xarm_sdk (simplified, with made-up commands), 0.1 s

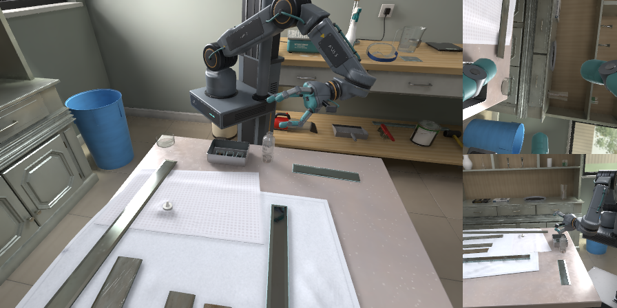R 168 507 224, 91 -34 -22, 0 -53 85, 90, tips 0 -50 148, 42 24 148, -52 30 148. Camera 657 985 546, -45 -67 -59, -83 56 0
arm.set_servo_cartesian([168.1, 506.6, 224.4, 104.4, -29.0, 62.5])
arm.set_gripper_position(537)
arm.move_thumb(0.0, -50.5, 147.9)
arm.move_index(41.6, 24.1, 147.9)
arm.move_middle(-52.0, 30.1, 147.8)

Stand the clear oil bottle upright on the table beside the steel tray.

arm.set_servo_cartesian([169.6, 510.9, 255.3, 104.4, -29.0, 62.5])
arm.set_gripper_position(850)
arm.move_thumb(0.0, -80.0, 147.0)
arm.move_index(70.5, 40.5, 146.4)
arm.move_middle(-71.0, 40.5, 146.4)
